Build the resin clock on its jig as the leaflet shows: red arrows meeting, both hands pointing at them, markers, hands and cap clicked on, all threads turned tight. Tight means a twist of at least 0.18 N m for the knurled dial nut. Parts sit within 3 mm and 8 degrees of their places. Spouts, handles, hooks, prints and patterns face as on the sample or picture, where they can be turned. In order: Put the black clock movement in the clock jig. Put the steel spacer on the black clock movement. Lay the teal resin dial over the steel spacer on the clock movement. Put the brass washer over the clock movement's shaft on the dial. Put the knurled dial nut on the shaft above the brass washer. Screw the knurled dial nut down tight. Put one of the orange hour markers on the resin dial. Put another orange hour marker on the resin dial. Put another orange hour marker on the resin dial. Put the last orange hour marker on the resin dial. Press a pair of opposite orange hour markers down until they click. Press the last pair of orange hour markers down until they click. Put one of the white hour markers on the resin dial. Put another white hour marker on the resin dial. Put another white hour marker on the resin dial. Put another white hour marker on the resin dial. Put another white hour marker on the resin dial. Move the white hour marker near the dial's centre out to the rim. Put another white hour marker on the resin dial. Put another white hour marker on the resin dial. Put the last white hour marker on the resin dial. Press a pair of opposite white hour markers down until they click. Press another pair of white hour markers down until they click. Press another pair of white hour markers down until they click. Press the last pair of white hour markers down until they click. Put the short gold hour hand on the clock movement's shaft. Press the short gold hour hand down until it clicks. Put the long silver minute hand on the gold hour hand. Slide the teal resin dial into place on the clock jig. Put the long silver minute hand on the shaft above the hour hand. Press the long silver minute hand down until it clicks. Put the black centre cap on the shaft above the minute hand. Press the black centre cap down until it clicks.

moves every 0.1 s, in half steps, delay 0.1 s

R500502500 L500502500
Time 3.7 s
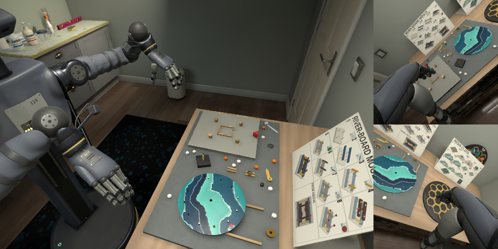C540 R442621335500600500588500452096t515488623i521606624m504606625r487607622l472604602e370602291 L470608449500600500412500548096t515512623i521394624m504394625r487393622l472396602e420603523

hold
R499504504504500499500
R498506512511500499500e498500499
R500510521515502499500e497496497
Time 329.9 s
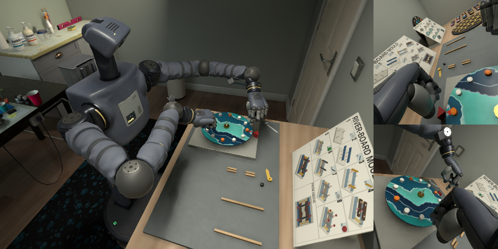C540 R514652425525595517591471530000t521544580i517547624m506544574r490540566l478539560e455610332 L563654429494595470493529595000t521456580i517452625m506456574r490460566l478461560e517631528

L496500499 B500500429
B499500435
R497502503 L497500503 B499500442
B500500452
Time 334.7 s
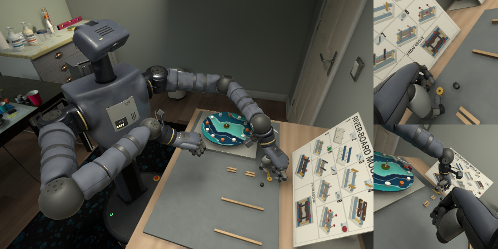C540 R502652392529595508596471501000t521544580i517547624m506544574r490540566l478539560e417611322 L572677378492599493432500573015t517474607i517432607m506456574r490460566l479461560e538630480

L499512502
L499522502
L497526501
L497524501
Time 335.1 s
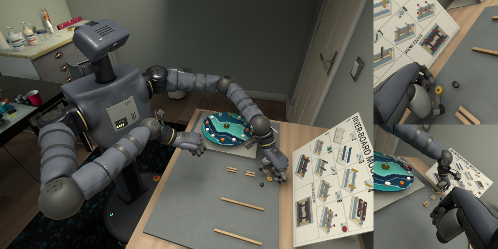C540 R502652392529595508596471501000t521544580i517547624m506544574r490540566l478539560e417611322 L573681378492599493432500573015t517474607i517432607m506456574r490460566l479461560e538631480

L497520501
L497512501
L497506501
hold
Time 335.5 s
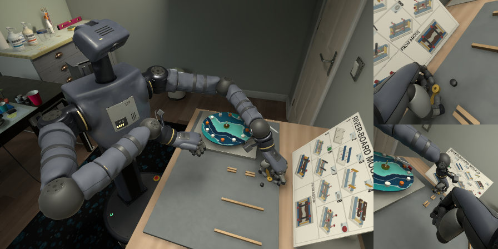C540 R502652392529595508596470501000t521544580i517547624m506544574r490540566l478539560e417611322 L573683378492599493432500573015t517474606i517432607m506456574r490460566l479461560e538632479

Lt500501500
hold
hold
L497504501
hold
L497506501i499500501
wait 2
Lt501496501i501504501
hold
Li501505500
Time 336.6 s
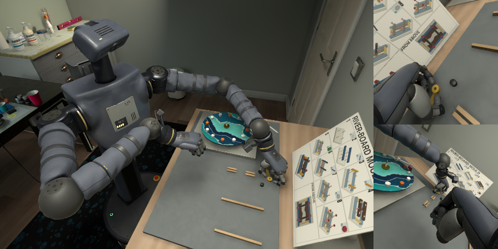C540 R502652392529595508596470501000t521544580i517547624m506544574r490540566l478539560e417611322 L573683378493599493432500573014t517474606i517433608m506456574r490460566l479461560e538632479

Lt500496500i500505500
Li500504500
Lt500499500i500501500
Lt500498499i500503499r500500499l500500499
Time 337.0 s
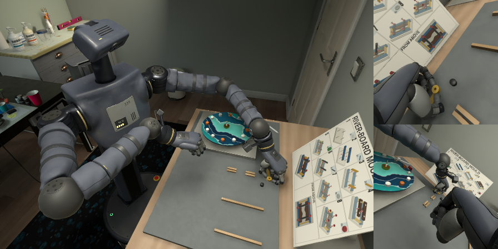C540 R502652392529595508596470501000t521544580i517547624m506544574r490540566l478539560e417611322 L573683378493599493432500573009t517471607i518438608m506457574r490460566l479461560e538632479

Lt501496498i501505498m500500497r500500497l500500497
Lt501494498i501507497
Lm500500497r500500497l501500497
Lt501495498i501506498m500500497r500500497l501499498
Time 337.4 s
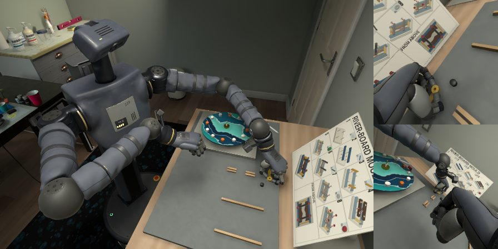C540 R502652392529595508596470501000t521544580i517547624m506544574r490540566l478539560e417611322 L573684378493599493432500573006t517469606i518440607m506456571r490460563l479461557e538632479

Lm500500497l501499498
Lm500500497r500500497l500500498
Lt500496498m500500497l500500498
Lm500500497r500499497l500500498
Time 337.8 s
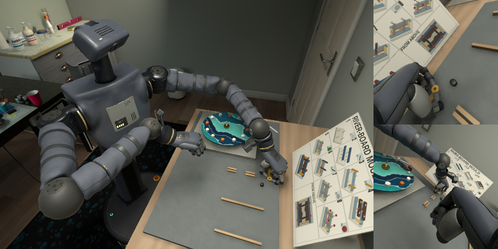C540 R502652392529595508596470501000t521544580i517547624m506544574r490540566l478539560e417611322 L573684378493599493432500573005t518468606i518440607m506456568r490460560l479460554e538632479

hold
Lm500500497r500499498l500499498
hold
L497504501m500499498r500499498
